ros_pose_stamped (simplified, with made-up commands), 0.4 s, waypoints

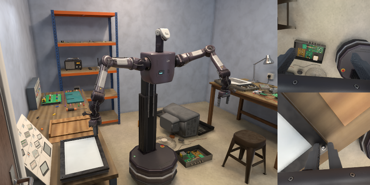R 215 -683 811, 0 0 -100, -70 72 0, 15. L 439 455 897, 0 0 -100, 0 -100 0, 110. Base. Camera 1491 -1095 1525, -82 50 -29, 52 85 0
right_pose: {position: {x: 0.2150, y: -0.6826, z: 0.8113}, orientation: {x: -0.376, y: 0.927, z: 0.002, w: 0.000}}
right_gripper: {position: 0.0148}
left_pose: {position: {x: 0.4390, y: 0.4551, z: 0.8969}, orientation: {x: 1.000, y: 0.000, z: -0.001, w: 0.000}}
left_gripper: {position: 0.1100}
base: {forward: 0.0000, left: 0.0000, turn_left: 0.000}

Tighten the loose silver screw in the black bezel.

right_pose: {position: {x: 0.2147, y: -0.6824, z: 0.8113}, orientation: {x: -0.735, y: 0.679, z: 0.002, w: 0.001}}
left_pose: {position: {x: 0.4391, y: 0.4549, z: 0.8970}, orientation: {x: 1.000, y: 0.000, z: -0.001, w: 0.000}}
